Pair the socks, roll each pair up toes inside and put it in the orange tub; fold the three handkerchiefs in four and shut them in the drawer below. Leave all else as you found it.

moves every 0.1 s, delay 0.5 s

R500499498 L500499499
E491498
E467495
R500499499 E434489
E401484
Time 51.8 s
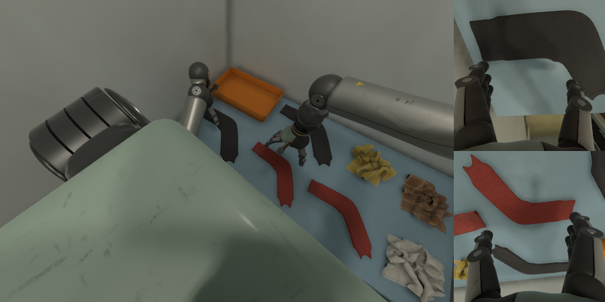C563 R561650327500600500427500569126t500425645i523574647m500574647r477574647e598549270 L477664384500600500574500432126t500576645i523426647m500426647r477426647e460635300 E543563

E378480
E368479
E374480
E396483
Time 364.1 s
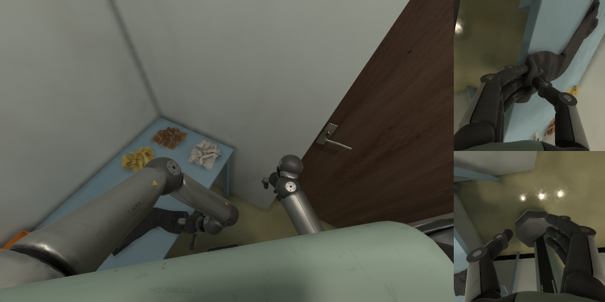C555 R557684325500600500585500448057t500462645i523536647m500536647r477536647e575638240 L451711295435574514427433515006t500513645i523489647m500489647r477488647e460600301 E491554

Lt500493497i500503499m500508497r500503499
Lt500488495i500504498m500511496r500505498
Lt500485493i500505497m500513495r500505497
L498499499500500498500t500485493i500504498
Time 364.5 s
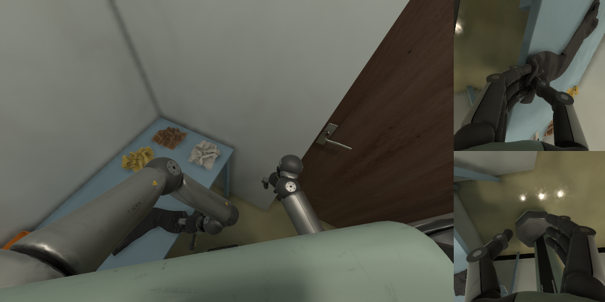C555 R557684325500600500585500448057t500462645i523536647m500536647r477536647e575638240 L451711295435574514427433515002t500511646i523494647m500491648r477493647e460600301 E491554

L497498499499500495500
L496497500498500492500
L496496500498500489500
L495495500497499487500
L495495500497500486500e456482511
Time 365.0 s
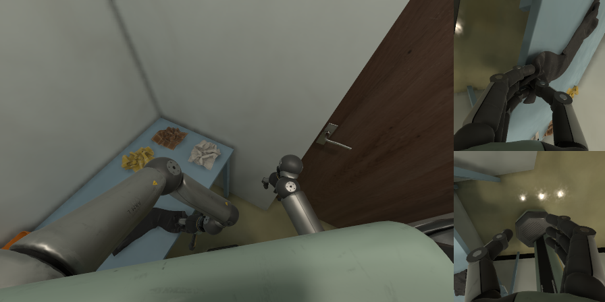C555 R557684325500600500585500448057t500462645i523536647m500536647r477536647e575638240 L451711295435574514427433515000t500508646i523500645m500490649r477500646e460600301 E491554

L495495500497500486500e449486505
L495495500497500486500e443489499
L495496500497499485500e441491493
L494497500497499485500e441491488
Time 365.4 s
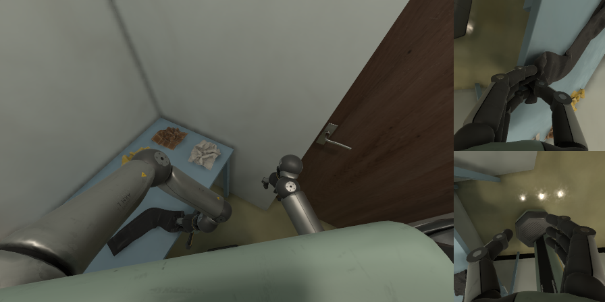C555 R557684325500600500585500448057t500462645i523536647m500536647r477536647e575638240 L450710295444582512420442517000t500507645i523503644m500489650r477502644e451594305 E491554

L494496500497500486500e443493483
L495496501497500486500e445495478
L495497500497500485500e448495474
L495497500497499485500e452496471
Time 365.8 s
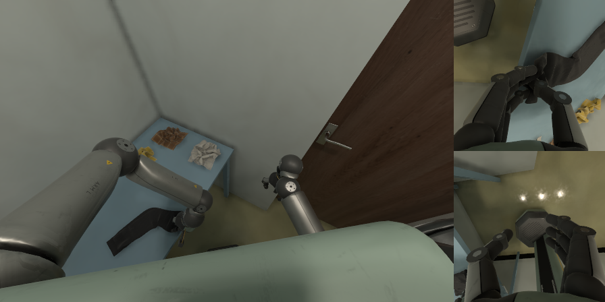C555 R557684325500600500585500448057t500462645i523536647m500536647r477536647e575638240 L449708295462592508410461519000t500507645i523503644m500489650r477502644e430588308 E491554

L495498500497499485500e456498468
L495498500498500486500e464497471
L495498500498500487500
L497498500498500488500
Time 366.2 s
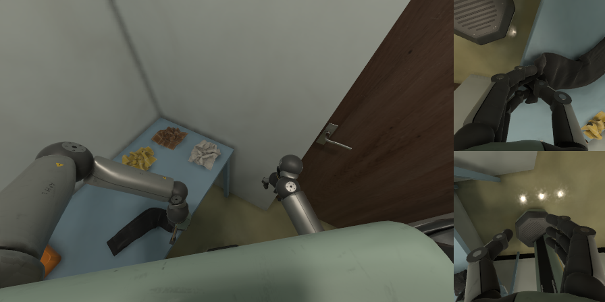C555 R557684325500600500585500448057t500462645i523536647m500536647r477536647e576638240 L448707296483598503404483520000t500506645i523503644m500489650r477502644e406585300 E491554

L498498501498500490500
L498499500499500493500
hold
L500499499500500499500
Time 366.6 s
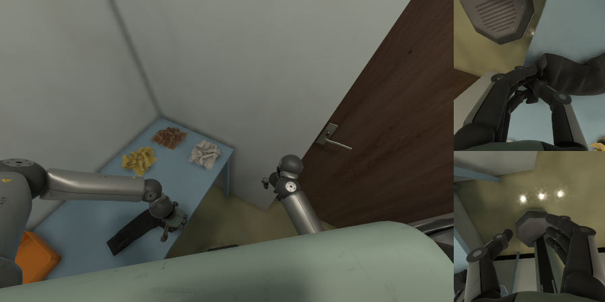C555 R557684325500600500585500448057t500462645i523536647m500536647r477536647e576638240 L446706296502600499402502519000t500506645i523503644m500488650r477502644e387584288 E491554

L501499499
hold
hold
hold
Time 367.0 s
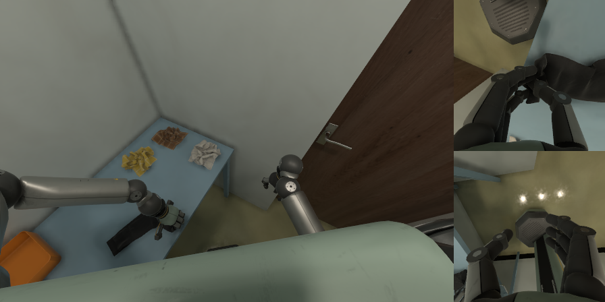C555 R557684325500600500585500448057t500462645i523536647m500536647r477536647e576638240 L445705297519598496404520519000t500506645i523503644m500488650r477502644e380582281 E491554

L500500499499499498500
L499500499499499494500
L497500500498500491500e490501486
L496500500498500489500e489504482
L495500500498499487500e489504482
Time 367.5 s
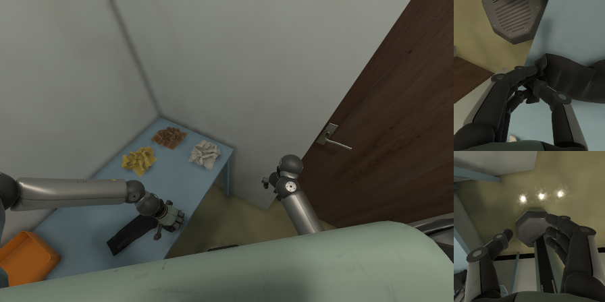C555 R557684325500600500585500448057t500462645i523536647m500536647r477536647e576638240 L445705297520598496404521519000t500506645i523503644m500488650r477502644e380582281 E491554

L494500500497499486500
L493500501497500486500
L493500501498500486500
L493501500498499486500
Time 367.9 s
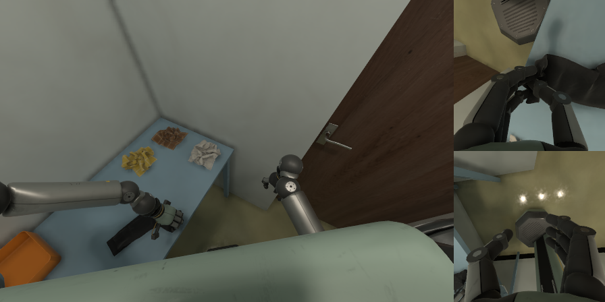C555 R557684325500600500585500448057t500462645i523536647m500536647r477536647e576638240 L445706297528596495406529518000t500505645i523503644m500488650r477502644e377582277 E491554

L492502500498498486500
L492504501498498486500
L491505501498499486500
L491506501498499488500
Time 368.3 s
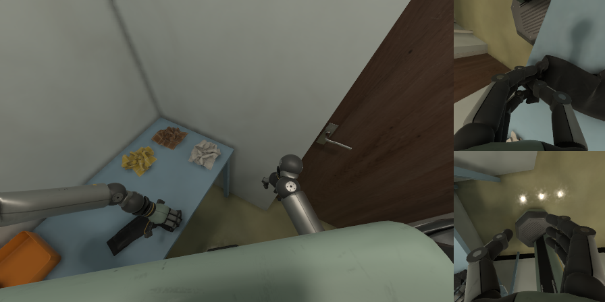C555 R557684325500600500585500448057t500462645i523536647m500536647r477536647e576638240 L442706297547588491414548515000t500505644i523503644m500488650r477502644e374583271 E491554

L492506500498498490500
L495505500499499492500
L496503499499499494500
Lt500491496
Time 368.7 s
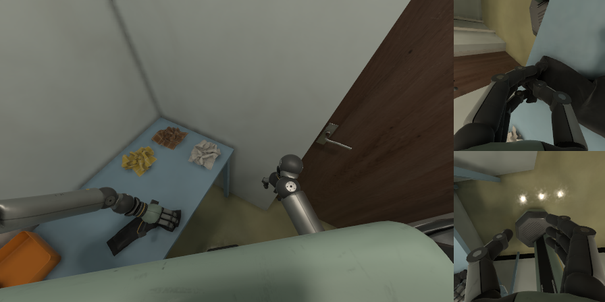C555 R557684325500600500585500448057t500462645i523536647m500536647r477536647e576638240 L439707298565575490425566512000t500505644i523503644m500488650r477502644e373586268 E491554

hold
hold
hold
L500500500
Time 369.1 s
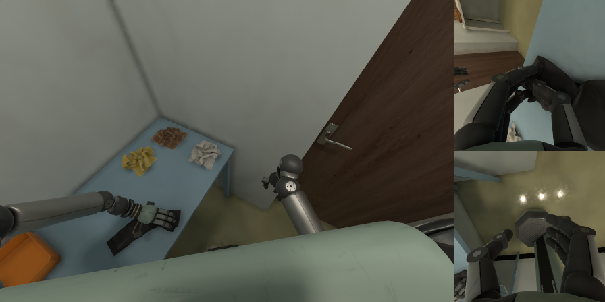C555 R557684325500600500585500448057t500462645i523536647m500536647r477536647e576638240 L436709298577563489438578509000t500504644i523503644m500488650r477502644e376592268 E491554

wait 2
L497501501501500502500
L494502502502500505500
L497500501502500511500
L503497499502500516500
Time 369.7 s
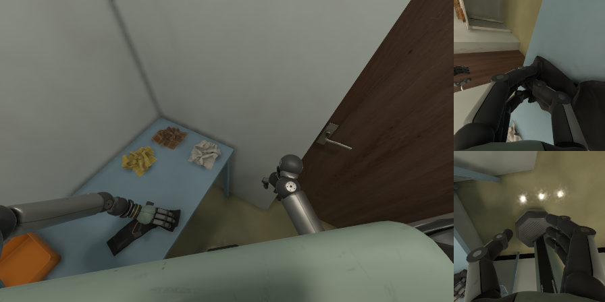C555 R557684325500600500585500448057t500462645i523536647m500536647r477536647e576638240 L435709298578562489439579508000t500504644i523503644m500487650r477502644e377593268 E491554

L503496499502500518500t500495497i500497501m500513494r500497501
L502497499502500518500t500499499i500495502m500510495r500495502
L500498499503500517500t500506500i500489502m500504496r500490502e498488506
L499498499503500517500t500503501i500494502m500508496r500494502
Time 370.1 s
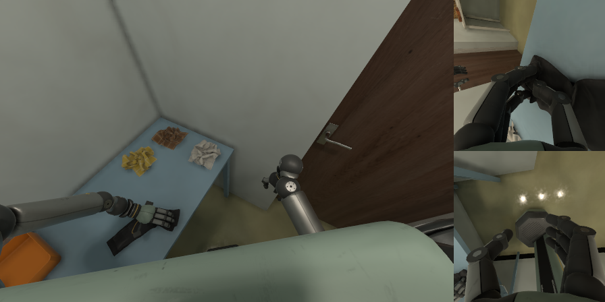C555 R557684325500600500585500448057t500462645i523536647m500536647r477536647e576638240 L434710299576564490436577509000t500504644i523503644m500487650r477502644e376592268 E491554

L499499500502500516500t500506501i500493501m500505497r500491502
L499499500502500516500m500505497
L498499500502500514500t500507500i500494500m500500497r500490501
L497499500502500512500t500503500i500498500m500502497r500494500
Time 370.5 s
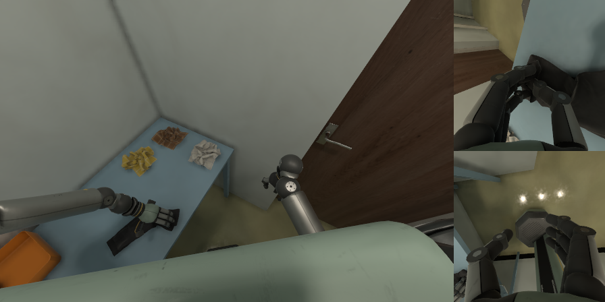C555 R557684325500600500585500448057t500462645i523536647m500536647r477536647e576638240 L434710299557581492419558511000t500505644i523501645m500487650r477500645e373586267 E491554

L497500500501500511500t500505500i500496500m500498499r500492500
L498499500501500510500t500501500m500498500r500494500
L498497499501500508500t500504500i500494500m500493500r500492500
L500493499501500507500t500506500i500492500m500489500r500489500
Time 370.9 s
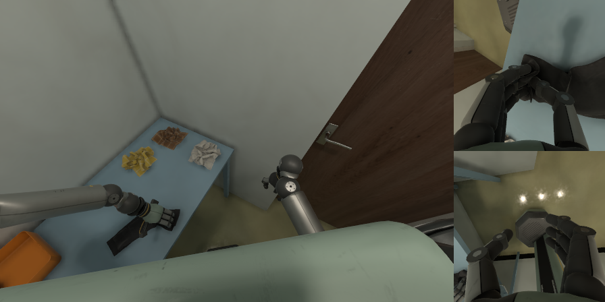C555 R557684325500600500585500448057t500462645i523536647m500536647r477536647e576638240 L433710299536593496408536513002t500511645i523493647m500490647r477492647e373583270 E491554

L506487498501500510500t500509500i500489500m500485500r500487499
L512483498502500513500t500502500i500498500m500493501r500501500
L518482497502500515500t500503500i500497500r500503500
L520484496502500514500t500504499i500496500m500499501r500502500e529503532
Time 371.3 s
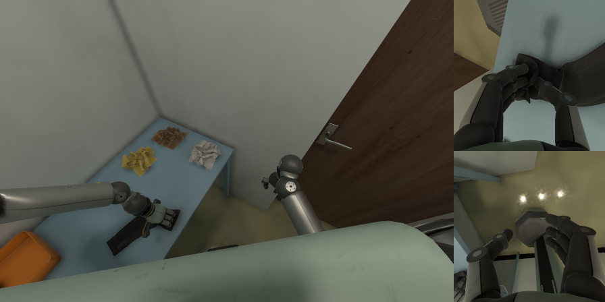C555 R557684325500600500585500448057t500462645i523536647m500536647r477536647e576638240 L431710300520598498403520513008t500515645i523489646m500489645r477484647e375582273 E491554

L514490498502501509500t500507500i500493500m500497501r500497500
hold
Lt500504500
hold
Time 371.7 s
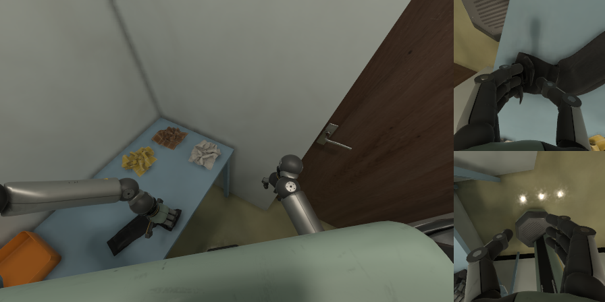C555 R557684325500600500585500448057t500462645i523536647m500536647r477536647e576638240 L432705299505600500401505513027t500521645i523480647m500477645r477474646e378582278 E491554

L500499499
hold
L501499500500500501500m500501500
L503501498500499503500t500499500i500501500r500501500
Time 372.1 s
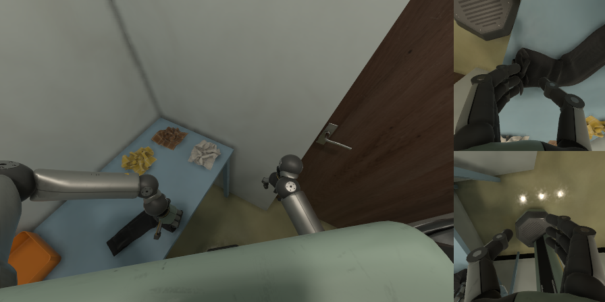C555 R557684325500600500585500448057t500462645i523536647m500536647r477536647e575638240 L437701298491600502401491514033t500526645i523475647m500475647r477475646e385582286 E491554

L504502497500499504500
L505502498500499505500
L505503498500499507500
L505504498501499507500t500499500i500501500m500501500r500501500
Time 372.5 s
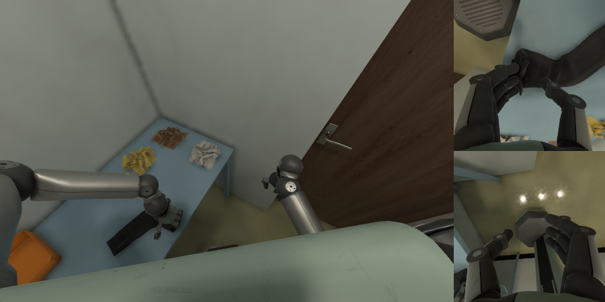C555 R557684325500600500585500448057t500462645i523536647m500536647r477536647e576638240 L437701298491600502401491514036t500528645i523474647m500474647r477474646e386582287 E491554

L505504498501499507500t500497500m500502500
L504505498501499508500t500499500i500501500m500501500
L503505498501500508500
L502504499501500508500t500499500i500502500m500501500r500501500
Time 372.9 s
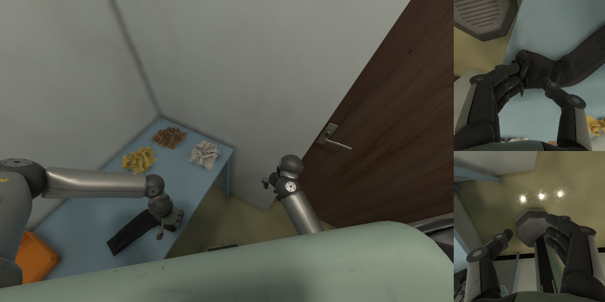C555 R557684325500600500585500448057t500462645i523536647m500536647r477536647e576638240 L438701298486599502402486513034t500527645i523475647m500475647r477475646e390584290 E491554

L500503500501500508500t500497500i500501500m500502500
L497503499501500507500t500499500m500501500r500500501
L495502499501500506500t500498500i500503500m500502500r500503500
L495502500t500497500i500502500r500502500
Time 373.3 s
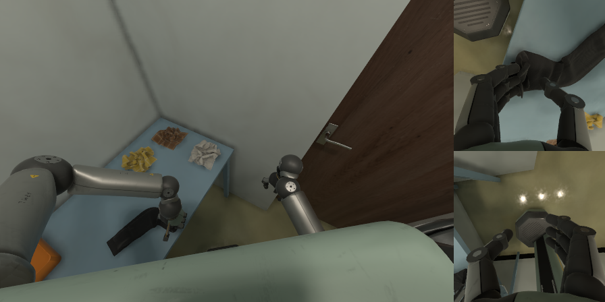C555 R557684325500600500585500448057t500462645i523536647m500536647r477536647e576638240 L440703297476597502404476511032t500526645i523475646m500476647r477476646e399589295 E491554

L495502500500500502500t500499500i500500501m500501500r500501500
L494501499500500502500i500501500r500501500
L495501499r500501500
L495502500
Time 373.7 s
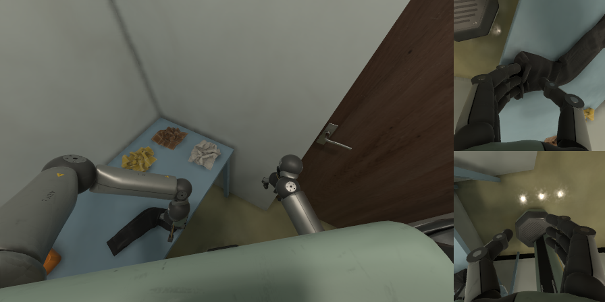C555 R557684325500600500585500448057t500462645i523536647m500536647r477536647e576638240 L439705298464593504407464511028t500524645i523477646m500478647r477476647e408593298 E491554

L495502500
L496502500
L497502499
hold
